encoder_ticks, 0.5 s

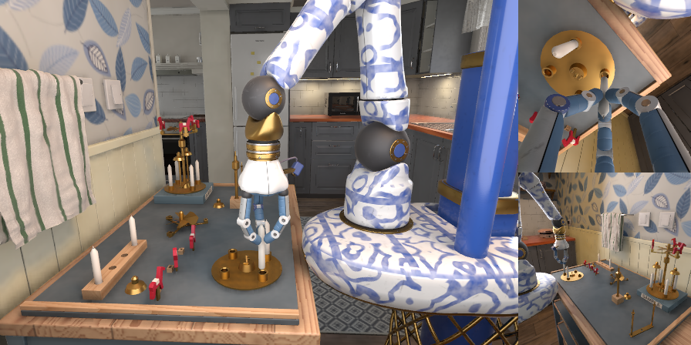R joints -21 3 6 138 -1 38 -74, 320 131 932, 1 0 -100, -20 98 0, 7, tips 0 -11 146, 8 5 146, -12 7 146. Torso joints 517. Camera 321 668 1191, 1 -97 -25, -100 -1 -1
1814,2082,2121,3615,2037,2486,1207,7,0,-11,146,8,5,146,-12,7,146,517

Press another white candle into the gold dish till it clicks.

1815,2075,2121,3634,2042,2462,1202,0,0,0,139,-7,-3,136,3,-1,136,517
